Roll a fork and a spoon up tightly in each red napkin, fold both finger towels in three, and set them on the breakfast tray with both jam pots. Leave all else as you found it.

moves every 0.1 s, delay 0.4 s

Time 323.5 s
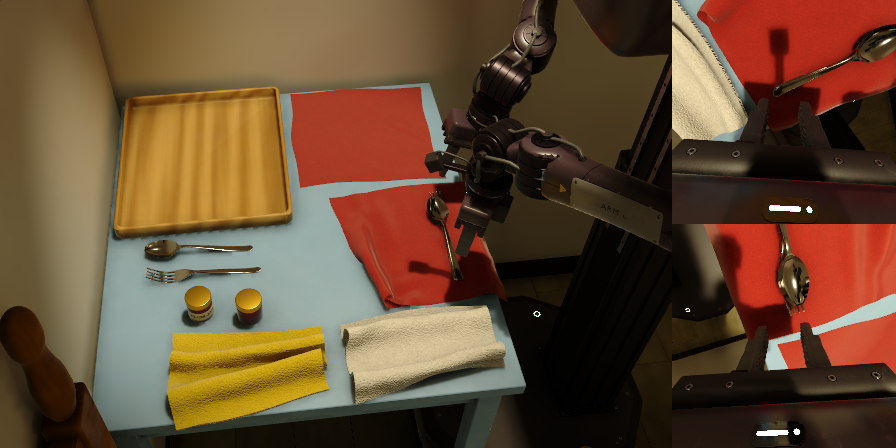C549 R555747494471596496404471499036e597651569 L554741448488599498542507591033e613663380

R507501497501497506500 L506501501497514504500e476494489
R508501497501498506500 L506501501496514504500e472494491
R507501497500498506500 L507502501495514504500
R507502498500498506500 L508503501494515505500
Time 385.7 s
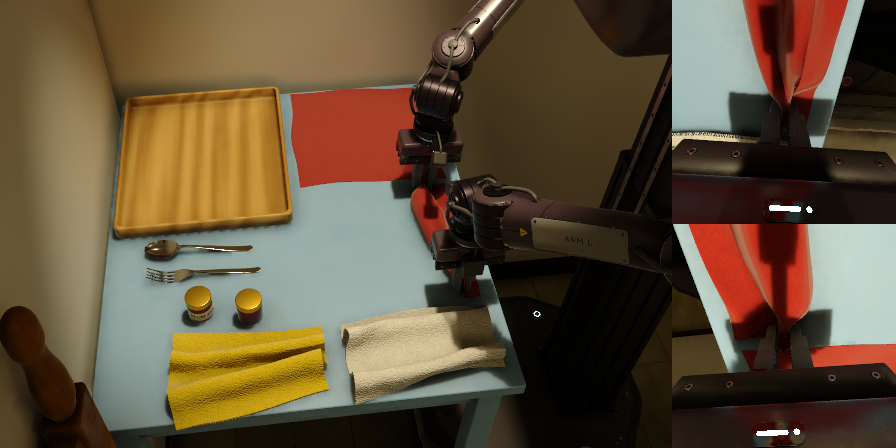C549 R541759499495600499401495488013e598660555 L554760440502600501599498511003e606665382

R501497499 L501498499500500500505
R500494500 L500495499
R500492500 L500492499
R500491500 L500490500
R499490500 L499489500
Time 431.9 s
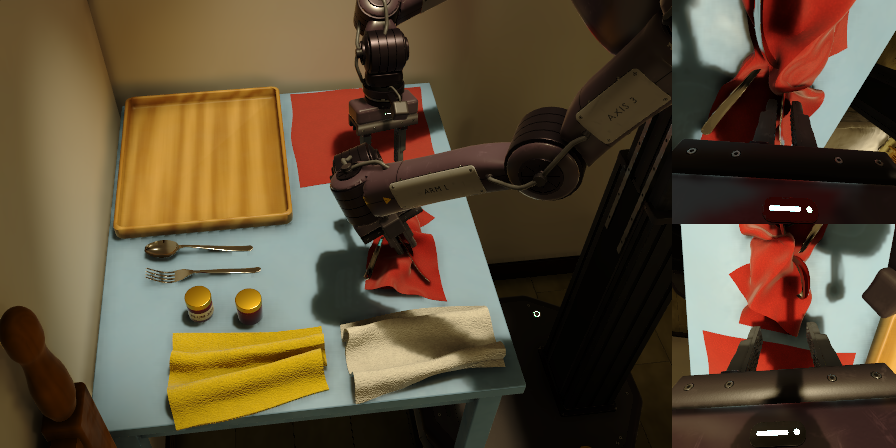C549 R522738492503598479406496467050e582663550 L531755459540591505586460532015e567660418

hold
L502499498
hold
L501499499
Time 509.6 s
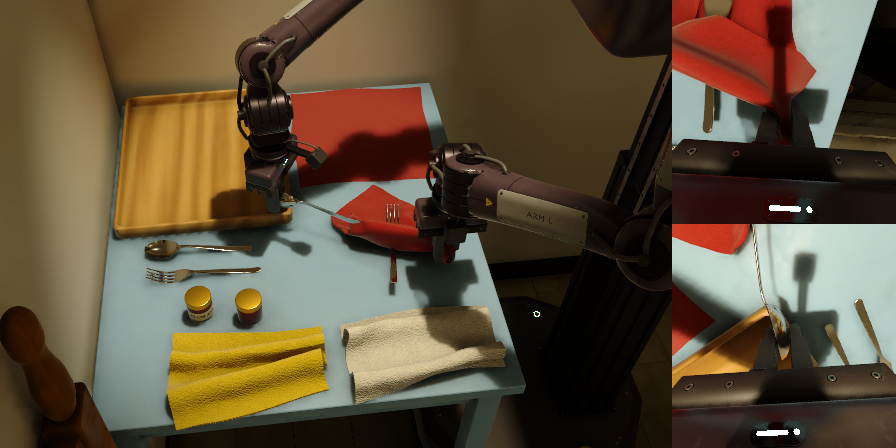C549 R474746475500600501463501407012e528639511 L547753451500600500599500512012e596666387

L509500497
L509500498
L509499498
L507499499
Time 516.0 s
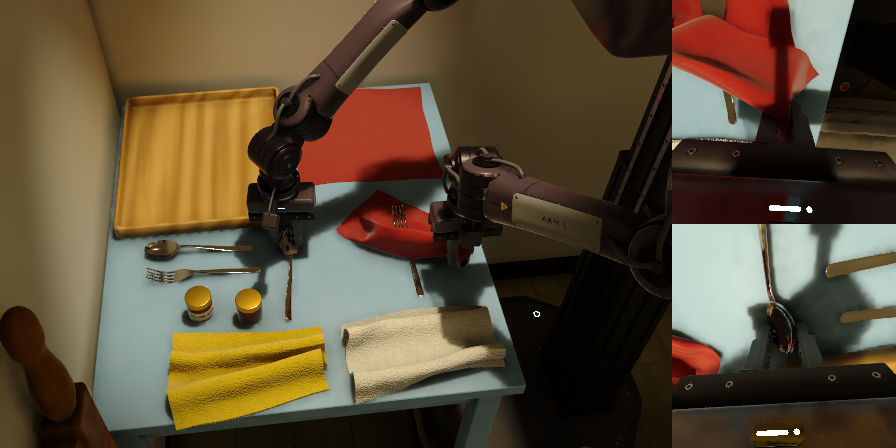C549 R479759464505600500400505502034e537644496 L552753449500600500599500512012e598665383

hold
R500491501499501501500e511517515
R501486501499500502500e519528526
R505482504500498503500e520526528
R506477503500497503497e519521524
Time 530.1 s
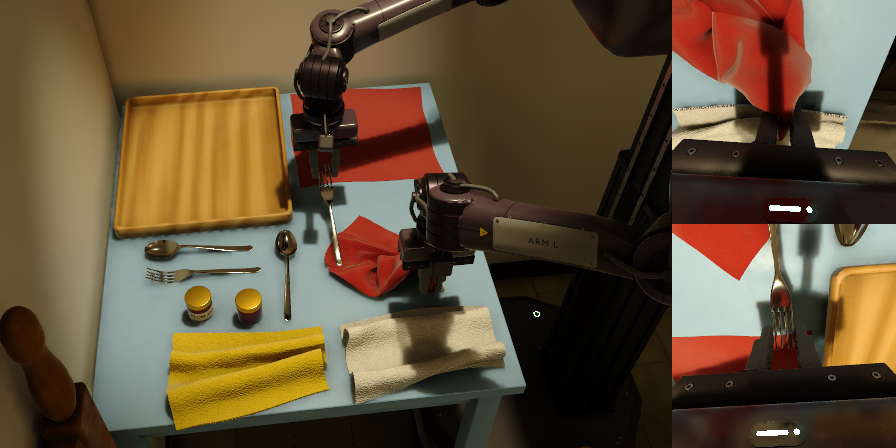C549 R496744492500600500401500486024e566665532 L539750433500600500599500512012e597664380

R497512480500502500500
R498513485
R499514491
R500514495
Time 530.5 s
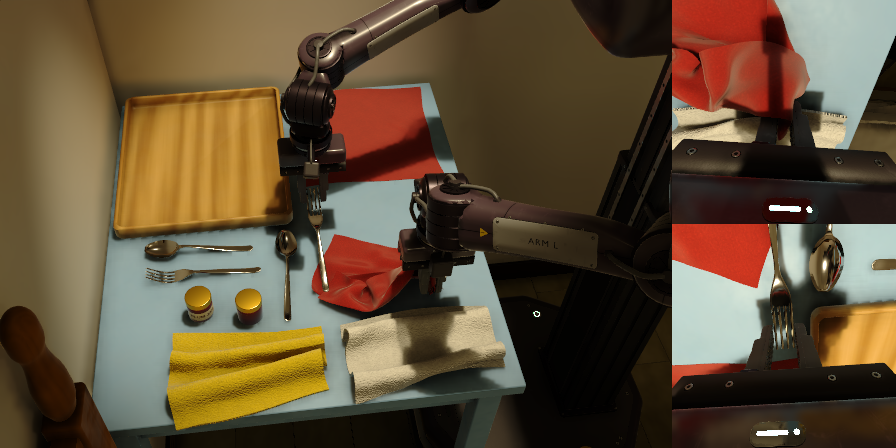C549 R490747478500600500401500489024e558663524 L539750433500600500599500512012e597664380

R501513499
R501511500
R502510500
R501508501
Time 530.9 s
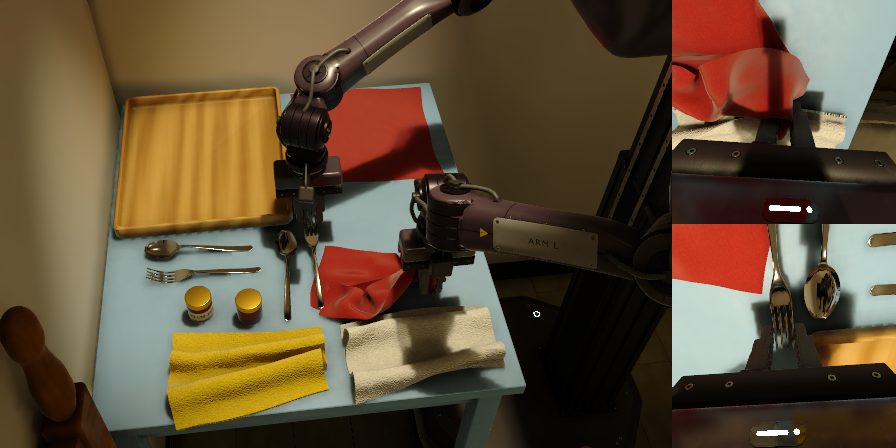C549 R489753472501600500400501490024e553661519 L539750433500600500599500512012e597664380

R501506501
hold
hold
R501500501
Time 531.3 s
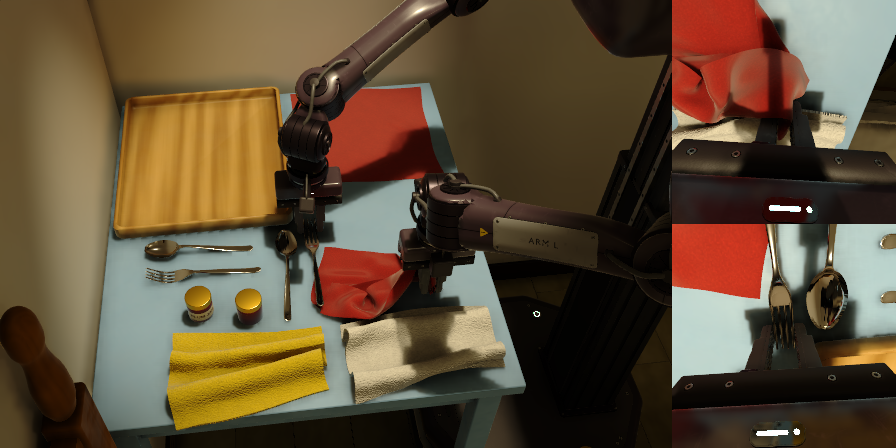C549 R489758472500600500400500490024e551660517 L539750433500600500599500512012e597664380

hold
R501500501500500501512
hold
hold
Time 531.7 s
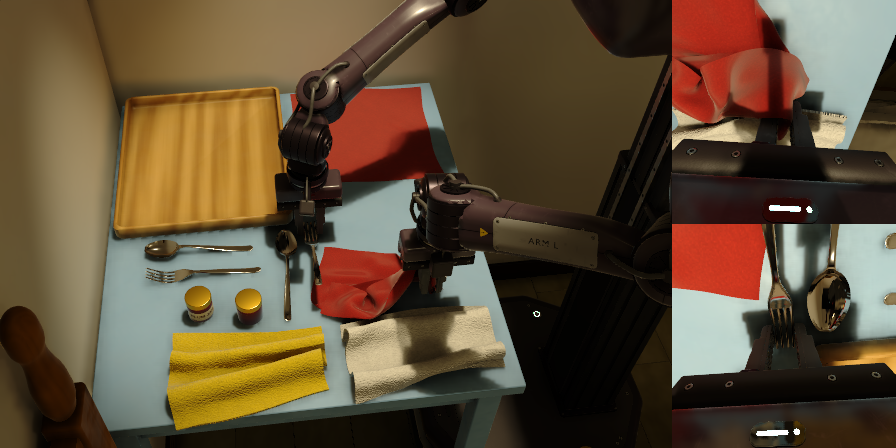C549 R489759472500600500401500490024e550659516 L539750433500600500599500512012e597664380

hold
hold
hold
hold
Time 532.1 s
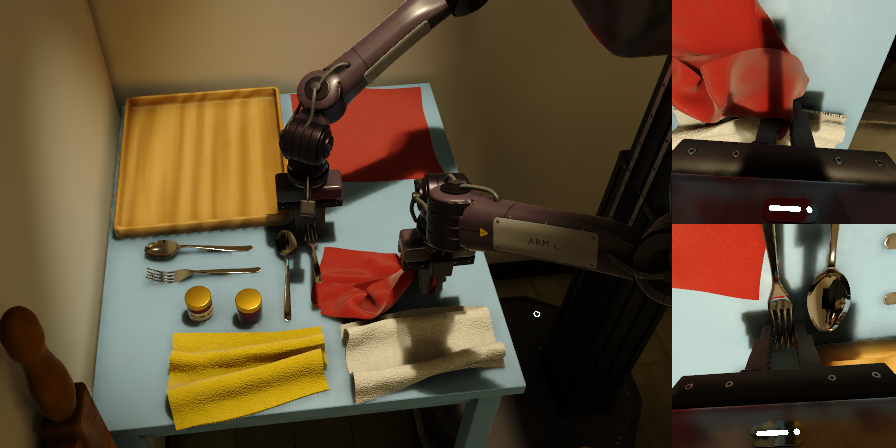C549 R489760472499600500401499490024e551660517 L539750433500600500599500512012e597664380

hold
R501492501
R502485501
R502479501
R504476501
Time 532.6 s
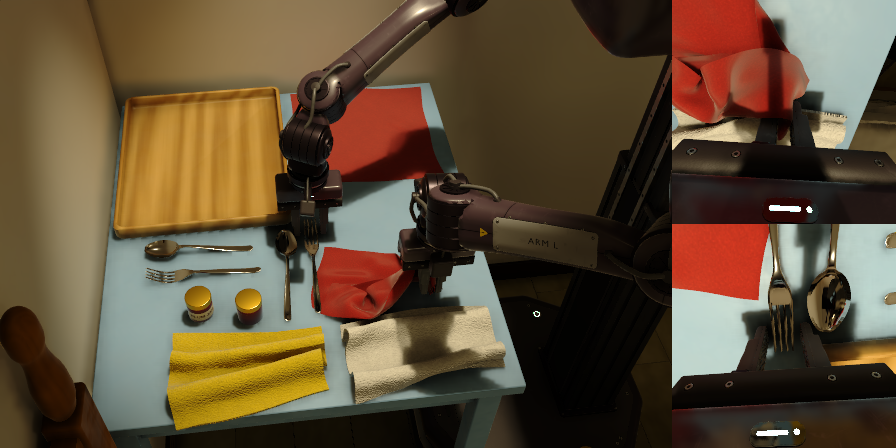C549 R489760472499600500401499490036e551660517 L539750433500600500599500512012e597664380

R510475505
R519477510500500499503
R530480516
R538483521500499500504
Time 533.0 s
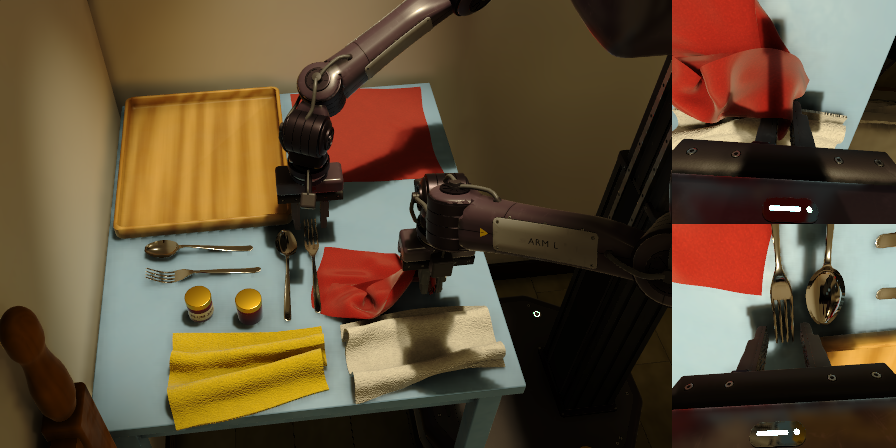C549 R489754472499600500401499490036e553661519 L539750433500600500599500512012e597664380

R538488520
R532492516e533506508
R518496509500499499500
R506499503
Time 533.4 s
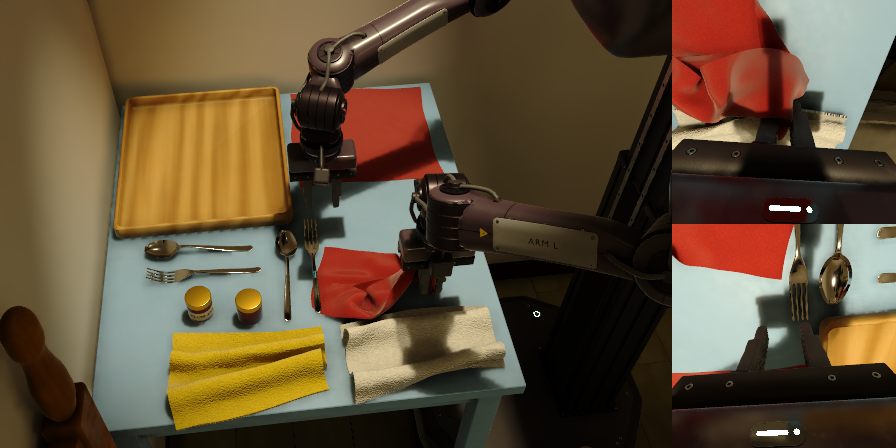C549 R495745475500600500401500490036e563665525 L539750433500600500599500512012e597664380

hold
hold
hold
R501501496 L504500503
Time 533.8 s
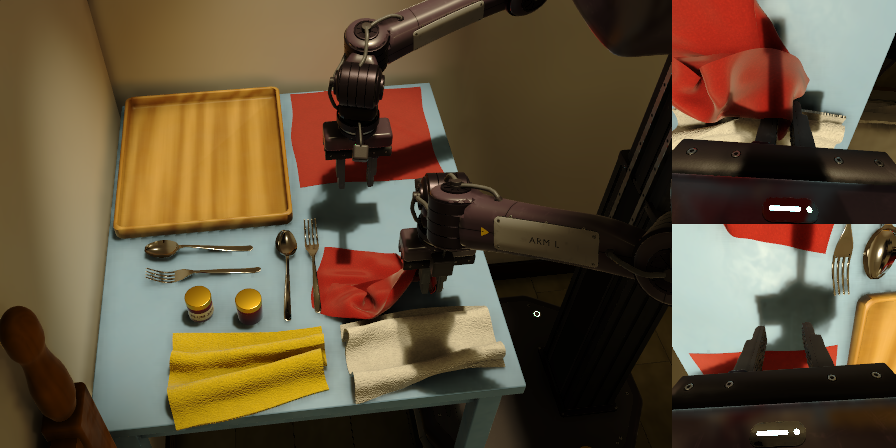C549 R510740483499600500401499489040e578668530 L539750433500600500599500512012e597664380

R500502490 L507502506
R499503484 L510504509
R498504481 L512505511
R497505480 L512505512
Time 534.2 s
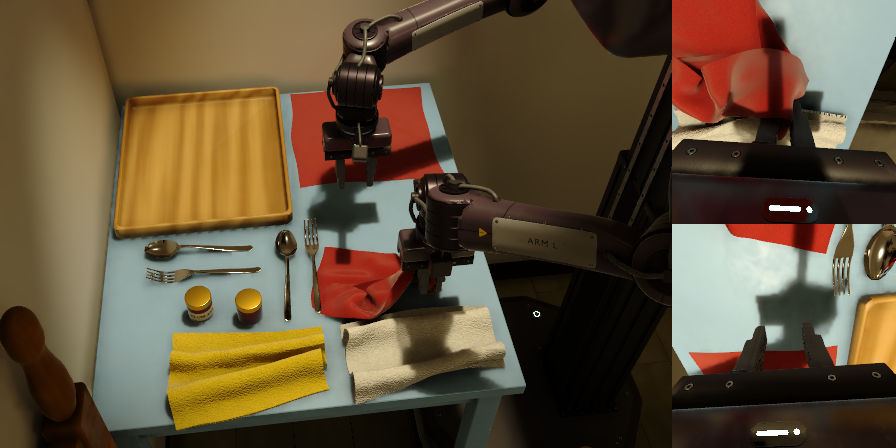C549 R509740483500600500401500488040e577668529 L539750433500600500599500512012e597664380

R498505480 L512505511
R499504484 L511504509
R499502488 L508503507
R500501494 L505501504
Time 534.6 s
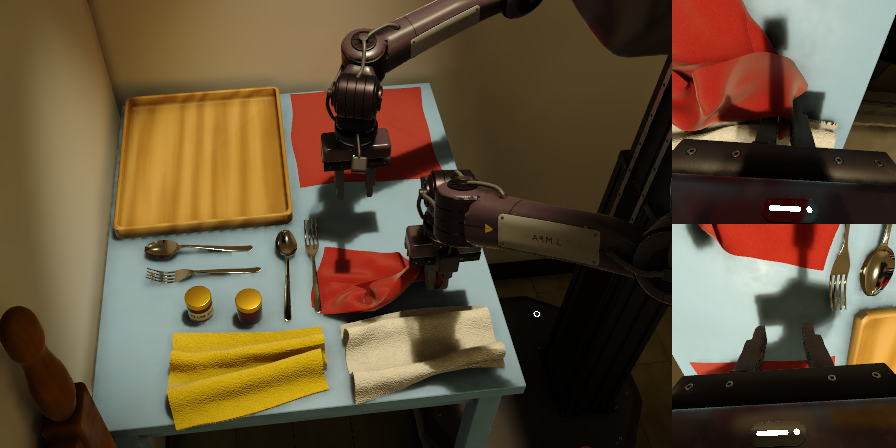C549 R509742477500600500401500488040e574668527 L542752436500600500599500512012e598664380

L502500502
hold
hold
R501504493500500500503
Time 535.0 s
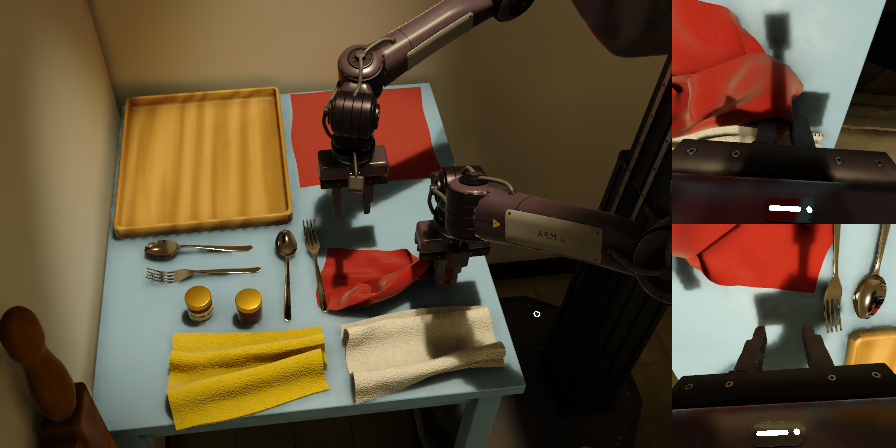C549 R507744469500600500401500488040e570667524 L547754440500600500599500512012e598664380

R501510484500500500504
R501515479
R500518478
R500519484
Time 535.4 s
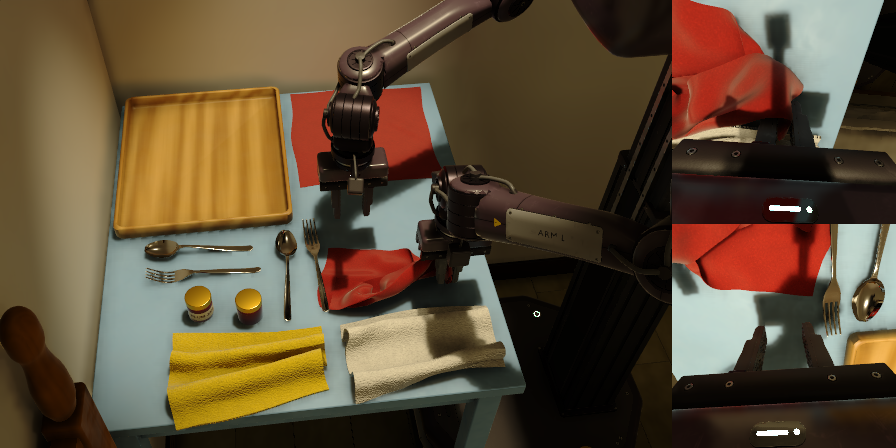C549 R507744469500600500401500488040e569667524 L547754441500600500599500512012e598664380

R501518491
R502516496
R501514499
R501511500
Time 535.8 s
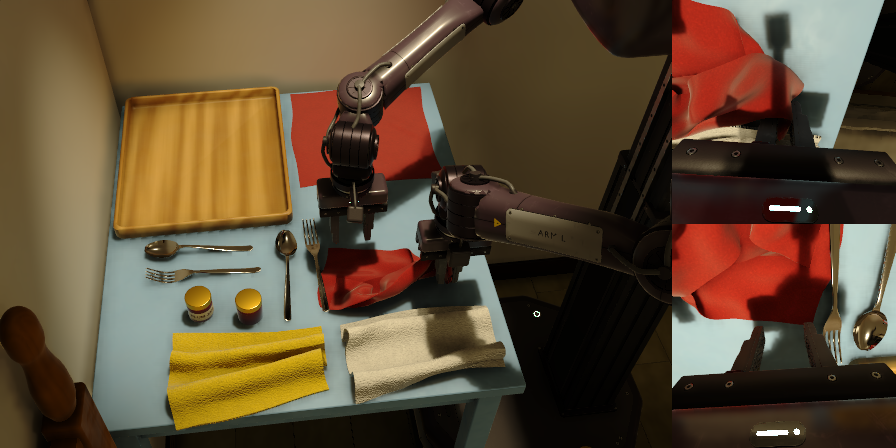C549 R507751460500600500401500488044e564666519 L547754440500600500599500512012e598664380

R501507500
R501503500
hold
hold
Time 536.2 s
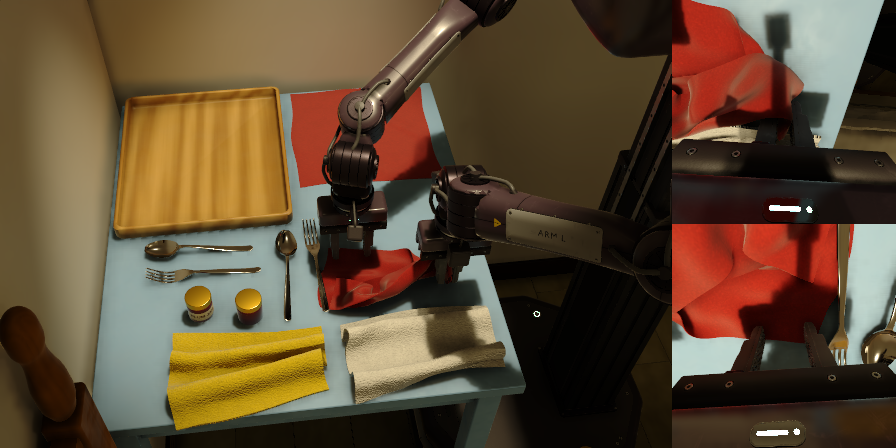C549 R507758458500600500401500488044e560664516 L547754440500600500599500512012e598664380

R502502501500500500493
hold
hold
R502502501500500500493
hold
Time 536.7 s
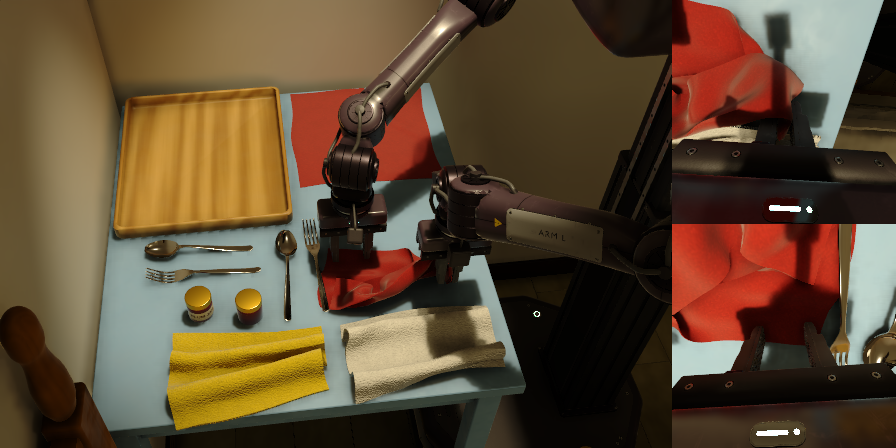C549 R507760457500600500401500488044e560664515 L547754441500600500599500512012e598664380

R501502501500500500493
hold
R502502501500500500493
hold
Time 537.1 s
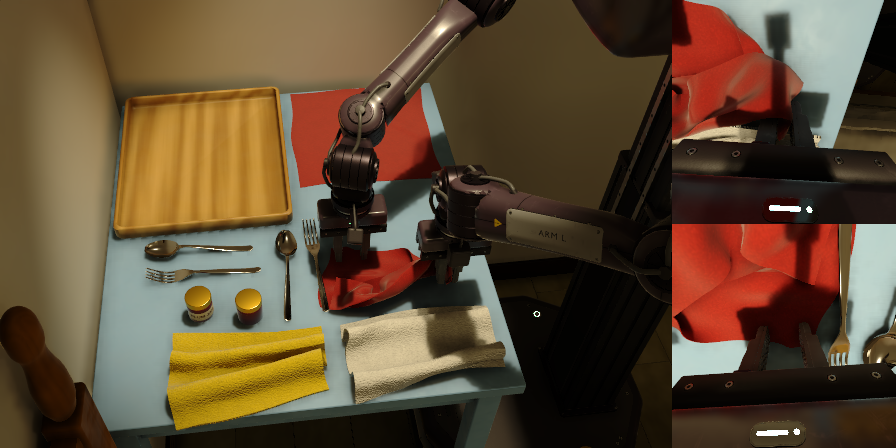C549 R507760457500600500401500488033e560664515 L547754440500600500599500512012e598664380

R502502502500500500493
hold
R502502502500500500495
hold
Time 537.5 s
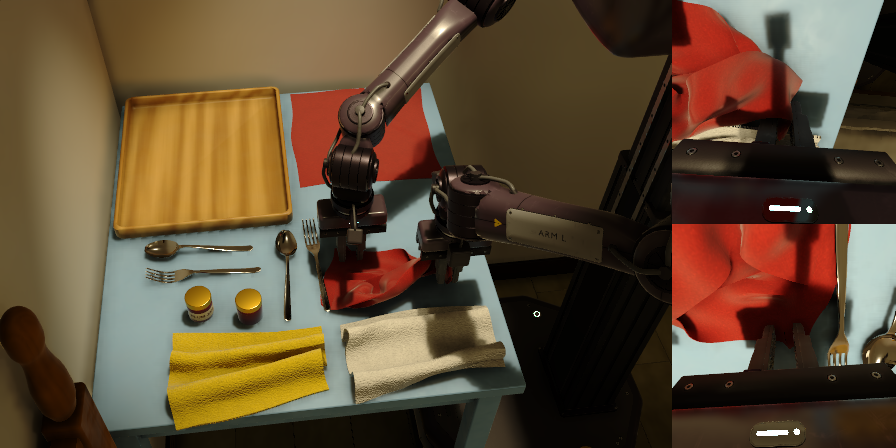C549 R507760457500600500401500488020e560664515 L547754440500600500599500512012e598664380

R502502502500500500497
hold
hold
hold
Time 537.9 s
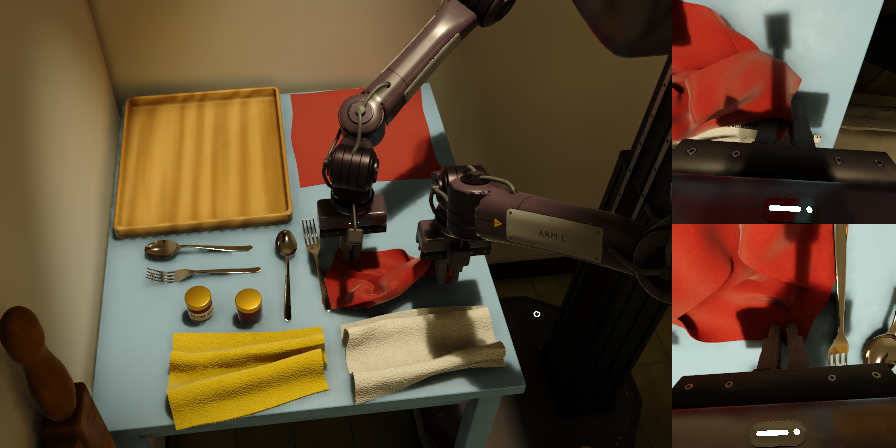C549 R507760457500600500401500488007e560664515 L547754440500600500599500512012e598664380

R502502502500500500497
hold
hold
R504499505501500500504 L501500502
R506496508 L501500504
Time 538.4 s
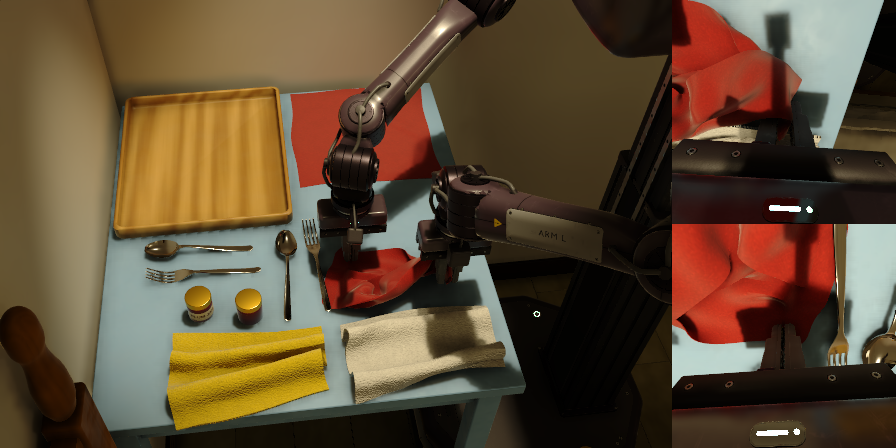C549 R507760457499600499401499488002e560664516 L547754440500600500599500512012e598664380

R508492511 L502500507
R510489515 L503500508
R511490517 L503500509
R510493517 L503500509
R510495517 L503500508
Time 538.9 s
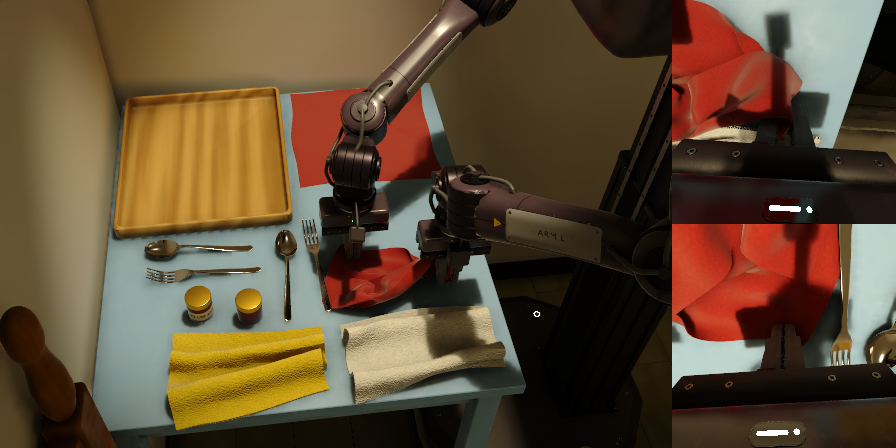C549 R508759458499600500401499488002e561665517 L547754441500600500599500512012e598664381

R510495517 L502500508
R510495518 L502501508
R510495519 L503501508
R511497519 L503501508
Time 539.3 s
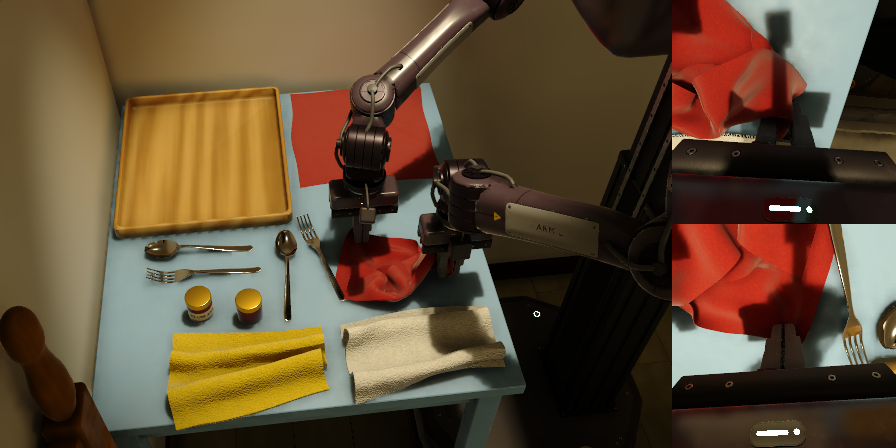C549 R512756464499600500401499488002e567666525 L548755444500600500599500512012e598665383

R510498518 L503500508
R508498515 L502500506
R506499511 L502500504
R504500506
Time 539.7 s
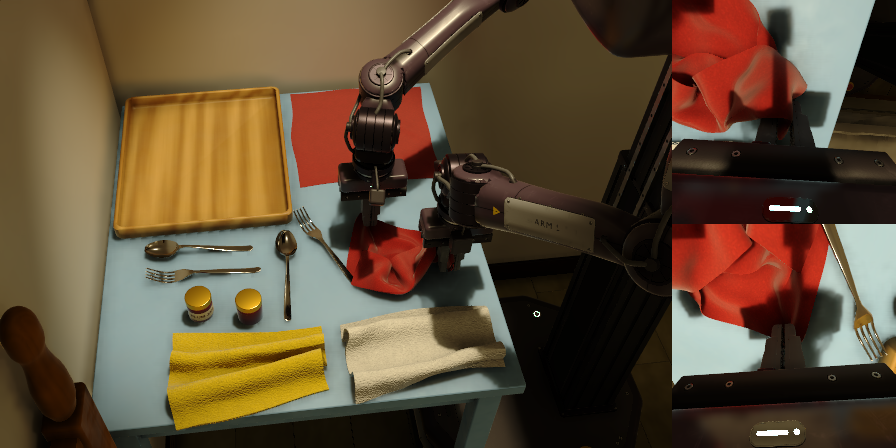C549 R516753473499600500401499488002e573667532 L549755448500600500599500512012e597665384

L501500501
R501499500
hold
L501500500500500500538
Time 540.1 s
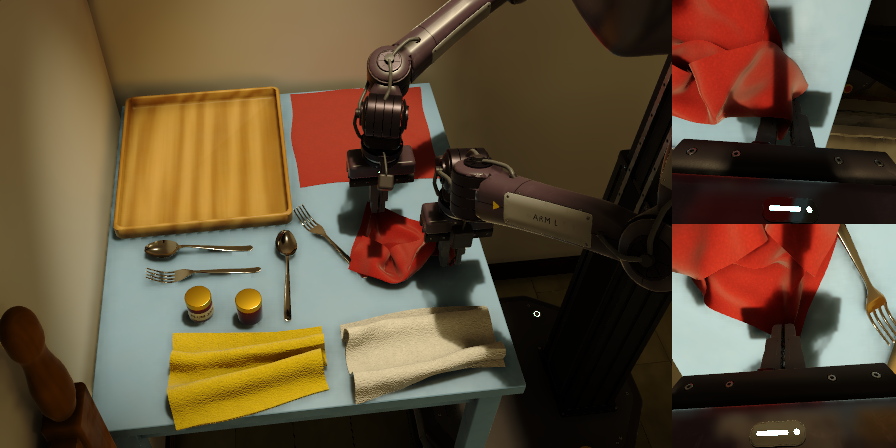C549 R519753480499600500401499488002e577667537 L549755451500600500599500512012e596666386

hold
hold
L501499500
hold
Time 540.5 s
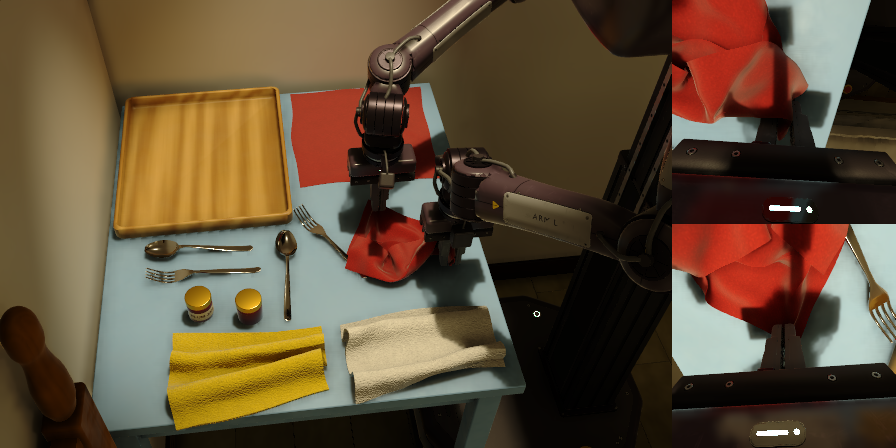C549 R520753480499600500401499488002e577667537 L549755451500600500599500512012e596666386

hold
hold
hold
hold
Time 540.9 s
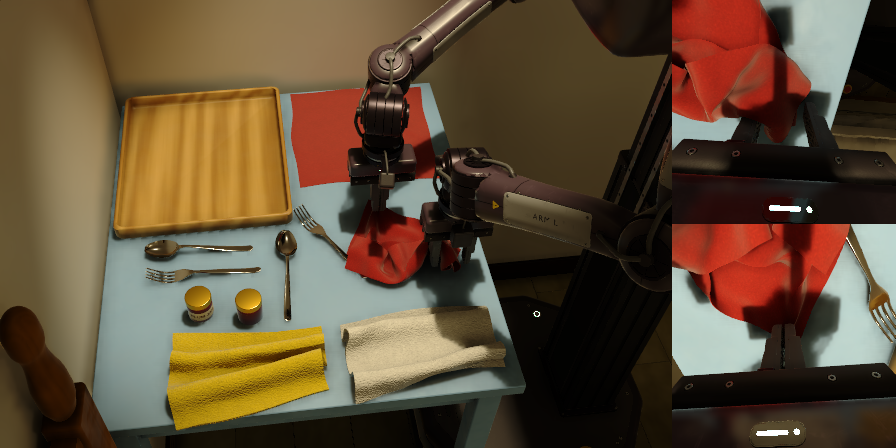C549 R520753480499600500401499488002e577667537 L549755451500600500599500512044e596666386

R502498500 L501490499
R503495500 L501479497
R504493501 L500471496
R505492501 L499468494
R507493501 L495474493500499500500
R508494501 L490483493500497500493
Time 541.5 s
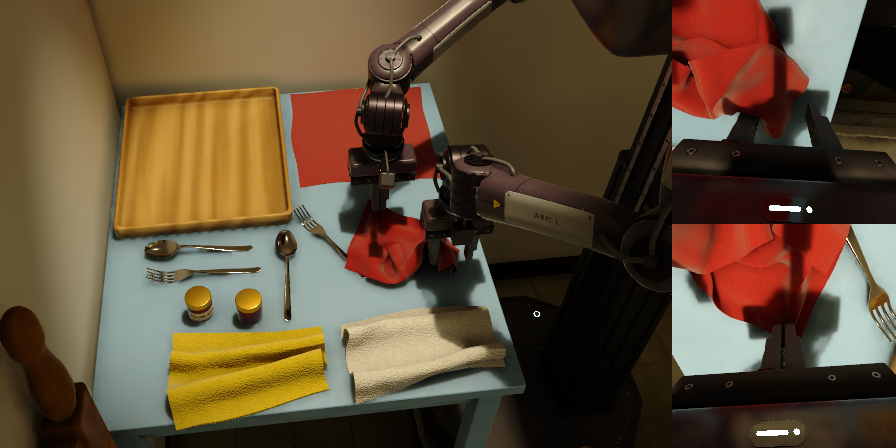C549 R520752480499600500401500488002e578667537 L550752451500600500599500512050e597666386

R509495501 L480489491499493500500
R510496501 L470491490499488500500
R511496501500500499500 L463494489500484500500
R511496501 L460495490500482500493
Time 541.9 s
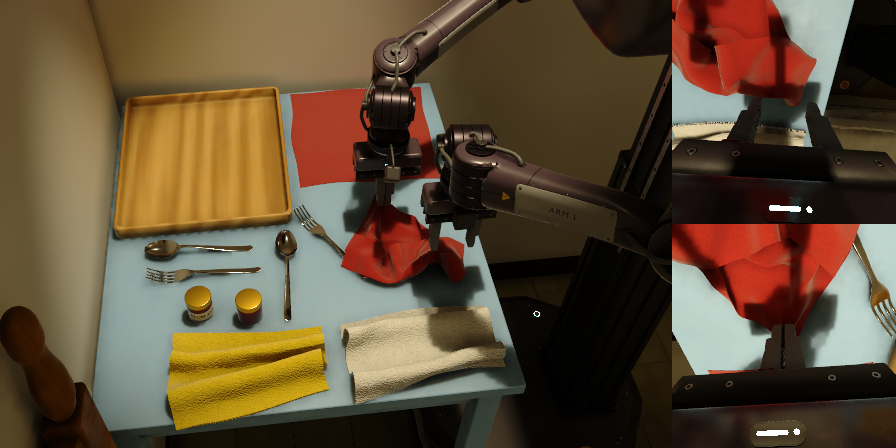C549 R522749480499600500401499488002e580667538 L548741448500600500599500512050e605667388

R511497501 L461497492500483500500
R511497501 L465498496500485501493
R511497501 L469501502500487501500
R511497501 L471503508500488501500
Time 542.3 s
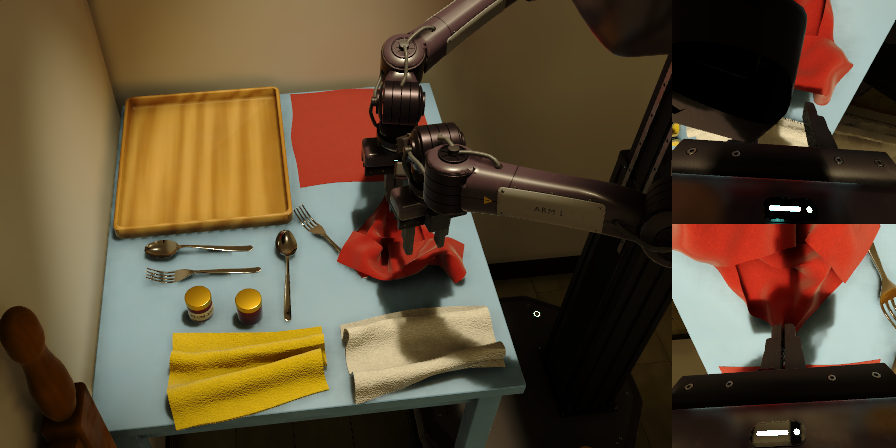C549 R526747481500600500401500488002e584667539 L534737444500600500595500532037e604669397

R511497500 L472506515499489500500
R511498499 L473509520499489500497
R511499499 L474511525500490501500
R510498500 L476512527501491501500
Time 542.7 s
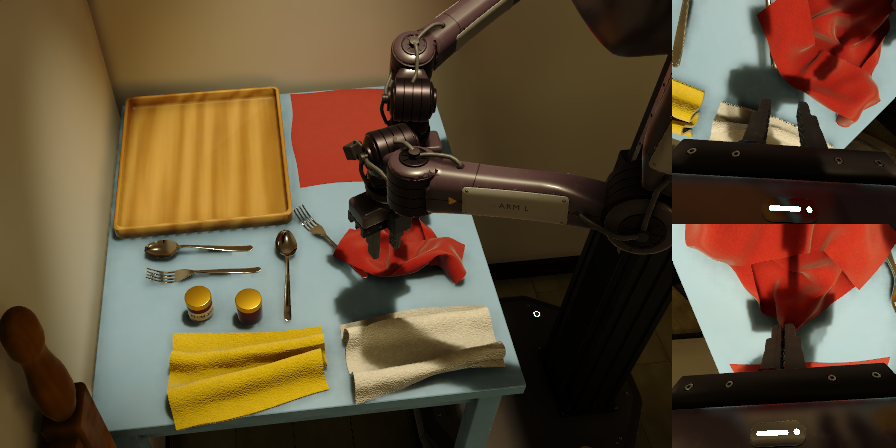C549 R530746481500600500401500488002e587667541 L520737442500600500586499550029e594669404

R509499500 L482511524500493501500
R507499499 L488508519500495501500
R504499498 L494504510500497501500
hold
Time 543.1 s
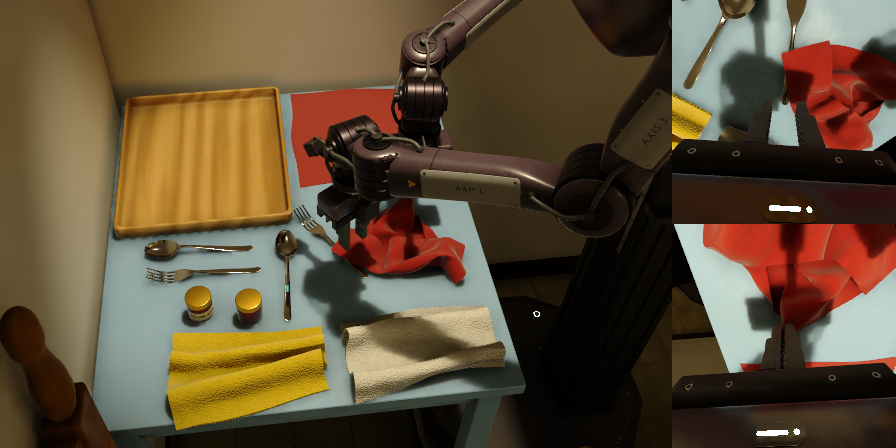C549 R535745481500600500401500488002e589666543 L506742453501600500576500565026e580667408

hold
hold
hold
hold
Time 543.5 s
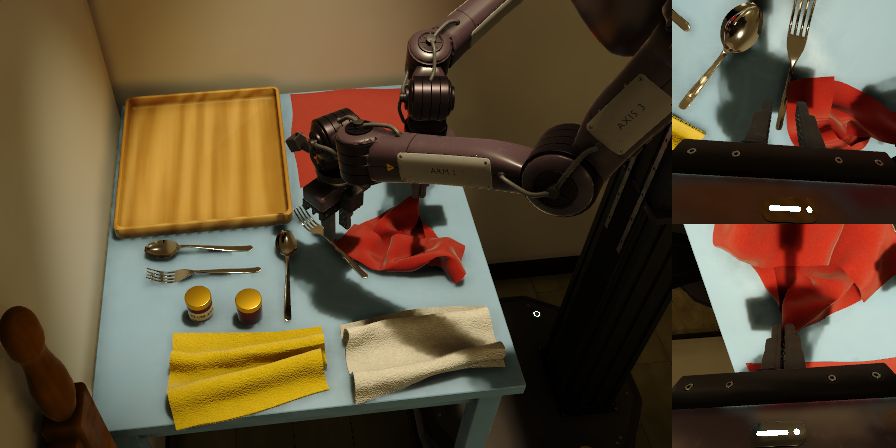C549 R537745481500600500401500488002e591666544 L501745459500600499571500570026e572663413

R501492500500500501500
R500484500
R499477500500500502500
R499472499500500503500
R497469499500500504500
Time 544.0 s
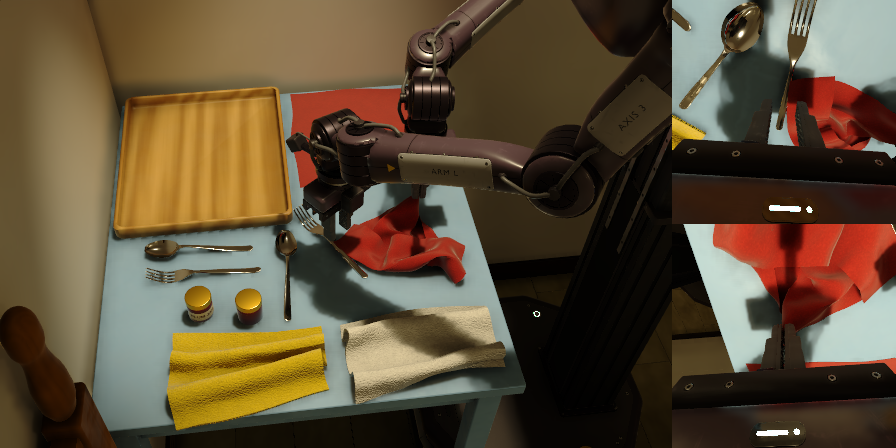C549 R537745481500600500401500488002e591666544 L501745459500600499571500570026e572663413

R496468499500500504500
R496467499500500504500
R495467497500500505500
R494468496500500506500
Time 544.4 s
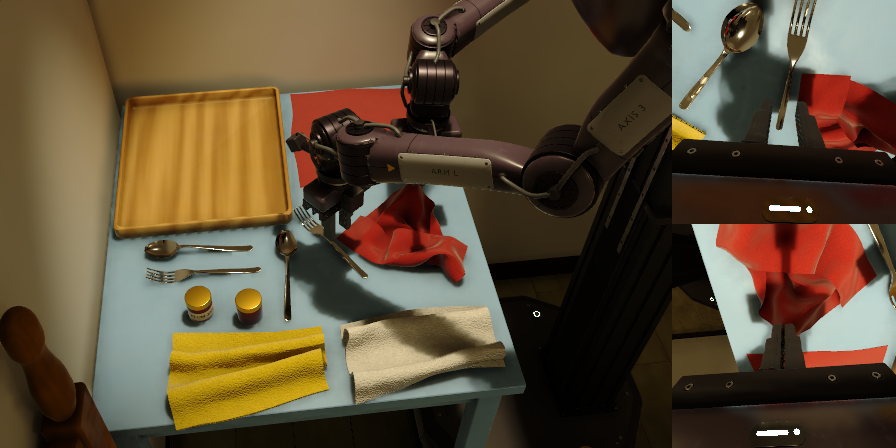C549 R536736481497600499401497488002e596666542 L501745459500600499571500570026e572663413

R494470497499500506500
R495476497499500504500
R496483498500501503500
R498490498
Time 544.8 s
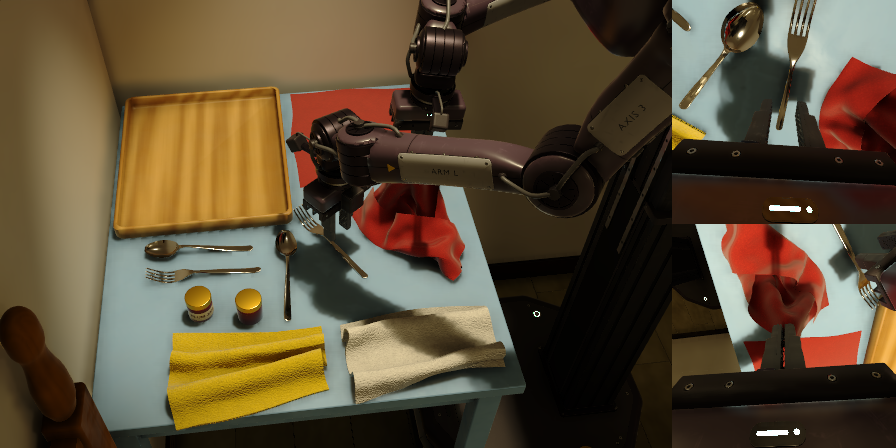C549 R534722480490600499401490488002e603666535 L501745459500600499571500570026e572663413

R500496499500500501500
hold
hold
hold
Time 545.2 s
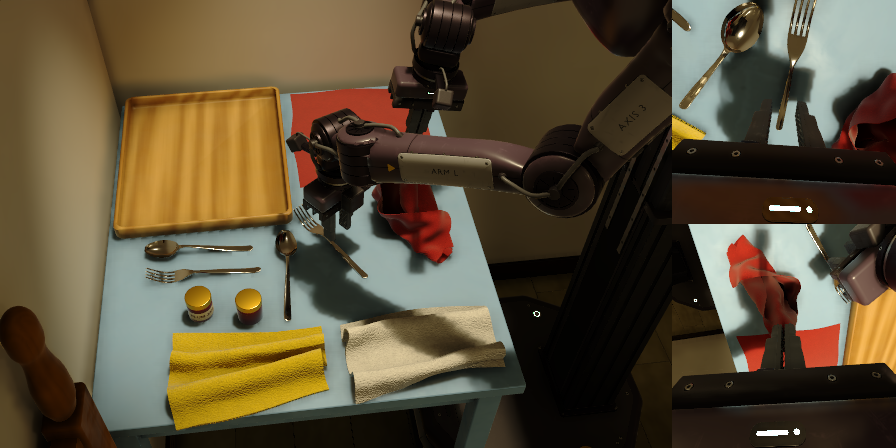C549 R532712479484599498402484488002e607666531 L501745459500600499571500570026e572663413

hold
R501500499
hold
R501500499
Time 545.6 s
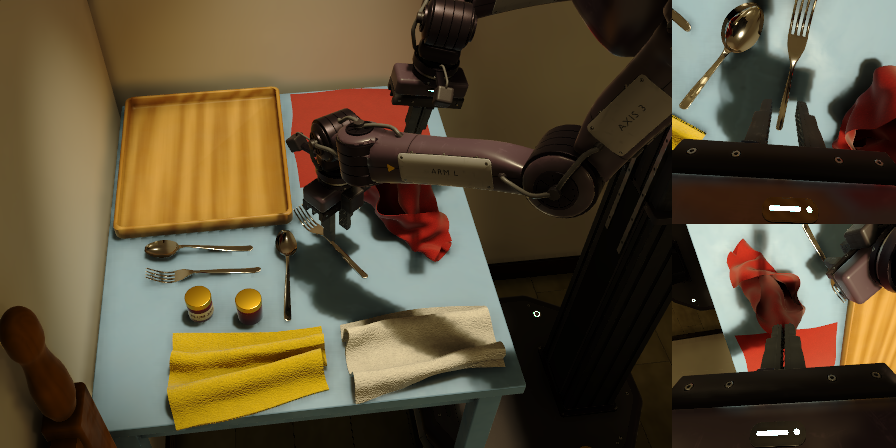C549 R531710479483599498402483489002e607666531 L501745459500600499571500570026e572663413

hold
hold
hold
hold
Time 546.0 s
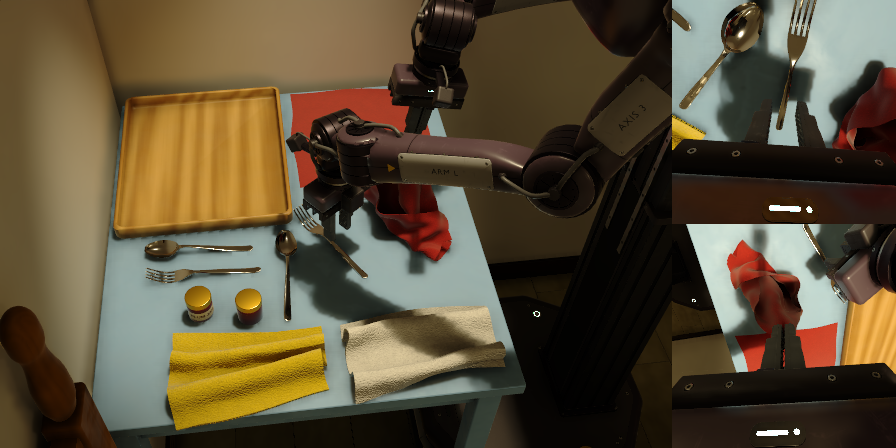C549 R531710479483599498402483489002e606666531 L501745459500600499571500570026e572663413

hold
hold
hold
hold
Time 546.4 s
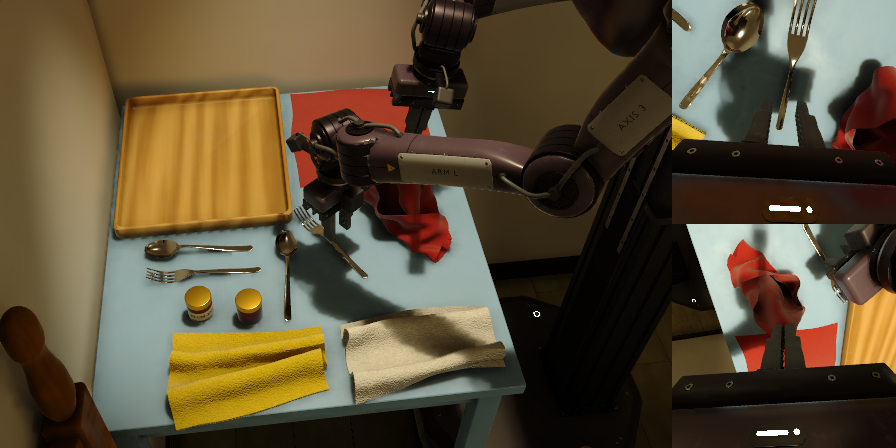C549 R531710479483599498402483489002e606666531 L501745459500600499571500570026e572663413

hold
hold
hold
hold
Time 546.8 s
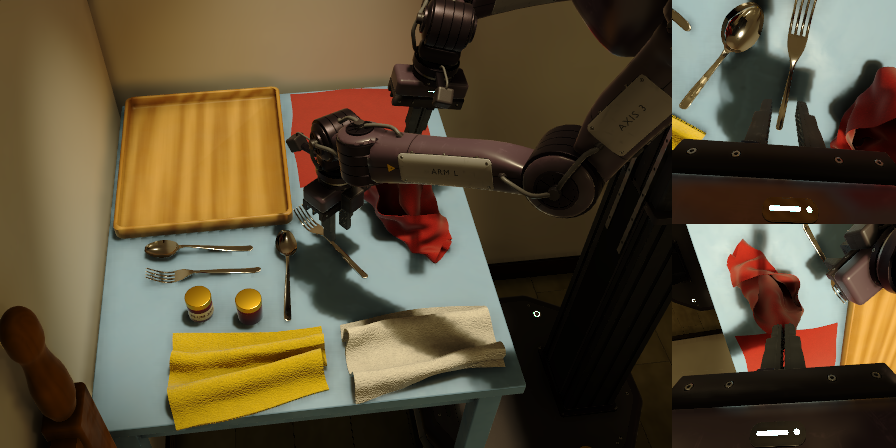C549 R531710479483599498402483489002e606666531 L501745459500600499571500570026e572663413

hold
hold
hold
hold
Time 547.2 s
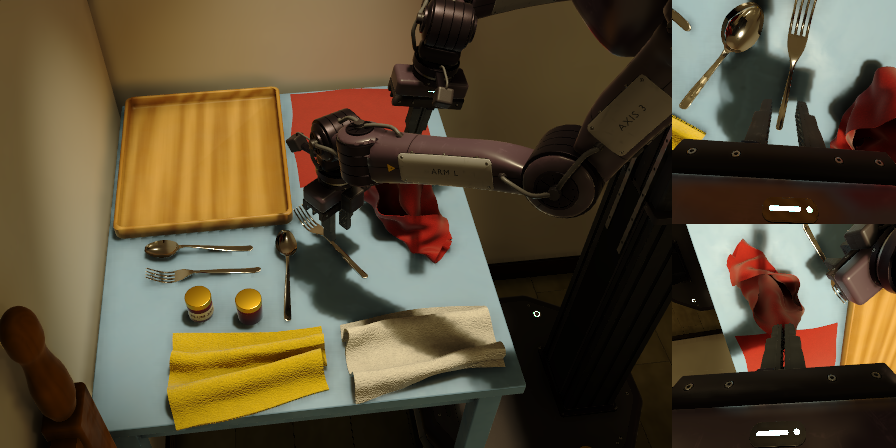C549 R531710479483599498402483489002e606666531 L501745459500600499571500570026e572663413

hold
hold
hold
L498506505501502500500
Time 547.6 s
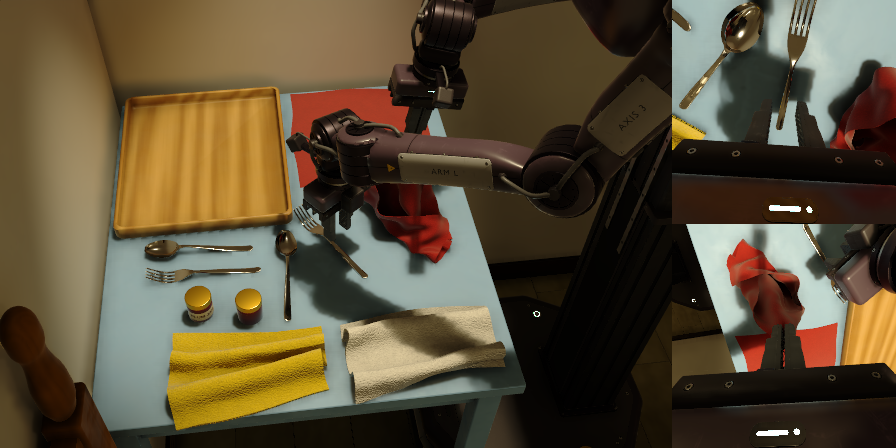C549 R531710479483599498402483489002e606666531 L501745459500600499571500570026e572663413

L496512510501504500500
L497509507500503500500e483491505
L499502502e487493499
L500501500500501500497e489495498
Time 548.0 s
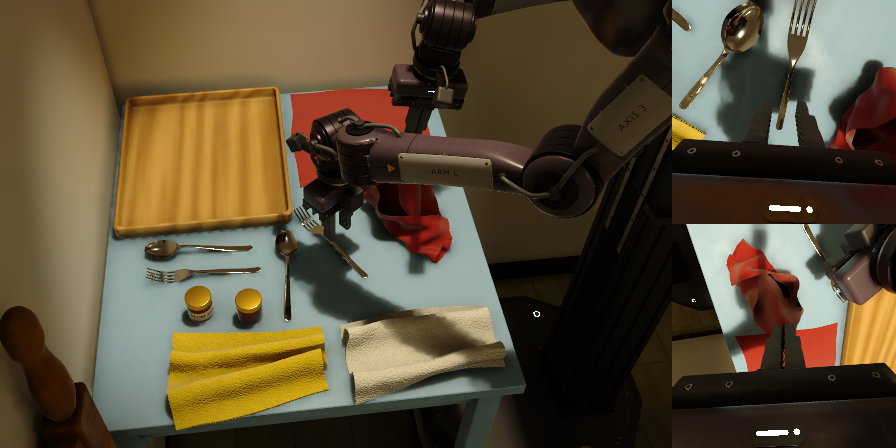C549 R531710479483599498402483489002e606666531 L501746459500600500571500570026e572663413

R502499499 L499509504500503500500e486492506
L496517508500504500500
L497519506
L499516501
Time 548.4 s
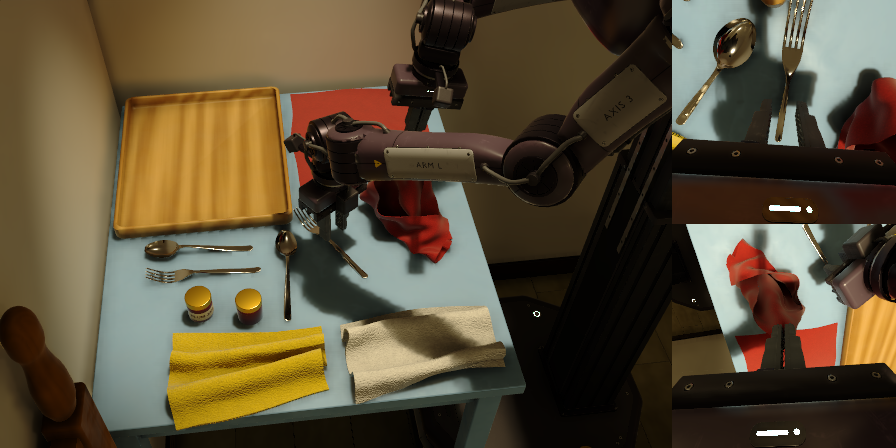C549 R531710479483599498402483489002e606666531 L499749462500600500574500567026e566660415

L501509499
hold
hold
hold
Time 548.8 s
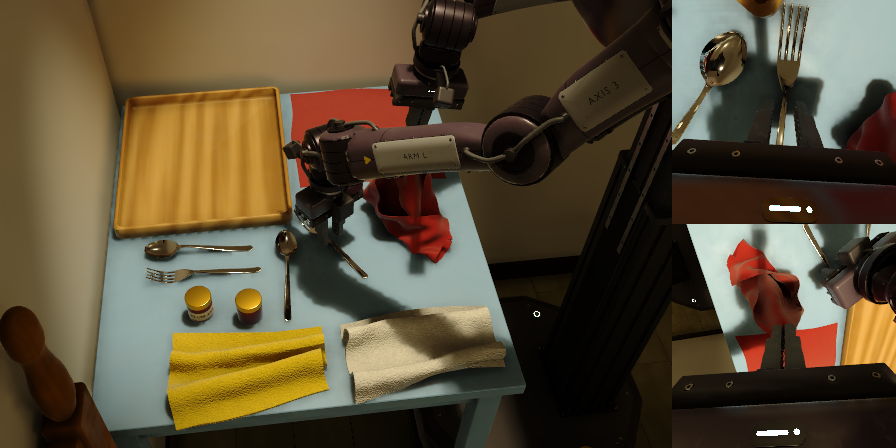C549 R531710479483599498402483489002e606666531 L498756464501600500577500564023e560656419

hold
hold
hold
hold
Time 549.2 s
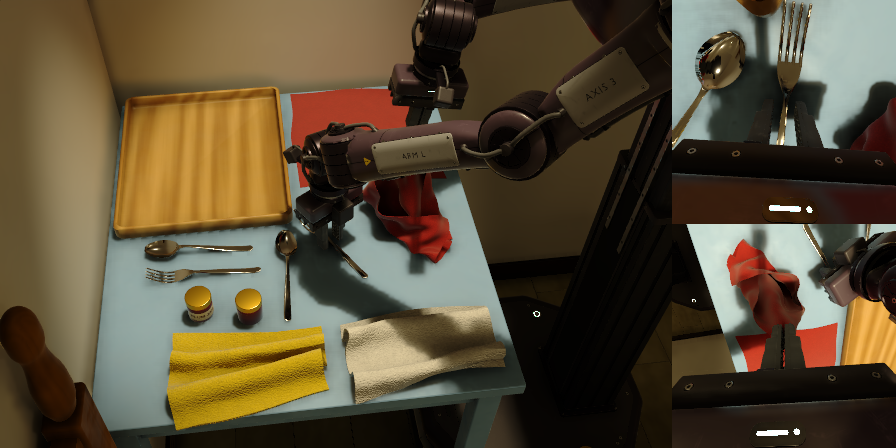C549 R531710479483599498402483489002e606666531 L498758464500600500577500564023e559655421

L502499499
hold
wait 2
L501499499500500500497
hold
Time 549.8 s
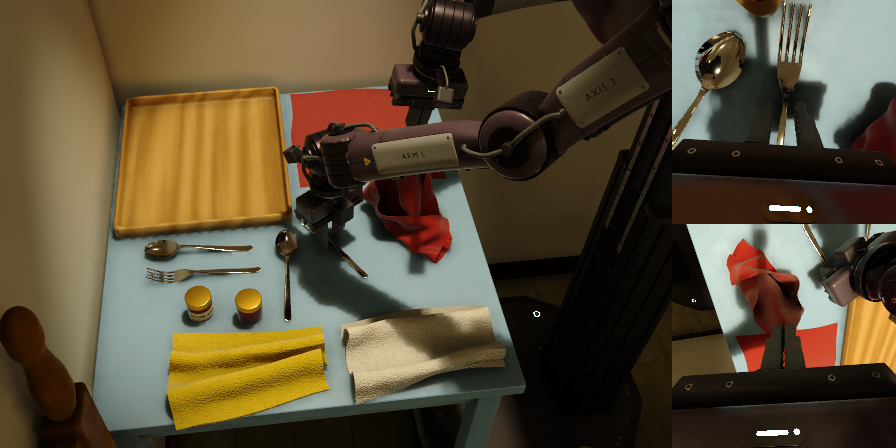C549 R531710479483599498402483489002e606666531 L498758464500600500577500564023e559656421

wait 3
L501498500500500500497
hold
L501499499500500501497
hold
